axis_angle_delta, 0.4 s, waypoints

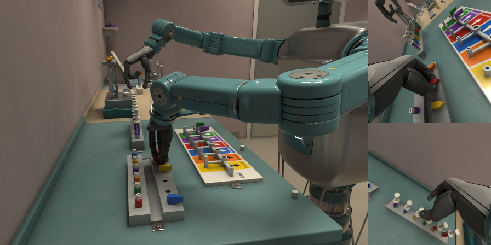R 632 -195 194, -2 24 -97, 100 10 0, 21, tips 15 22 124, 15 72 125, 6 44 74. L 561 107 42, 0 0 -100, -36 93 0, 8, tips 15 -33 124, 24 -56 126, 6 -58 125. Base. Camera 573 833 335, -10 -96 -26, -99 10 0

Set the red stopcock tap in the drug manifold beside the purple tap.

right position: 0.0 0.0 0.0; rotation: -0.60 0.03 -0.80 0.5; gripper: 2.1; thumb: 0.0 0.0 0.0; index: 0.0 0.0 0.0; middle: 0.0 0.0 0.0
left position: 0.0 0.0 1.3; rotation: -0.29 -0.55 -0.79 0.9; gripper: 0.0; thumb: 0.2 -1.7 -0.6; index: -0.2 1.0 -0.3; middle: -0.1 0.8 -0.4
base: 0.0 -0.1 0.0
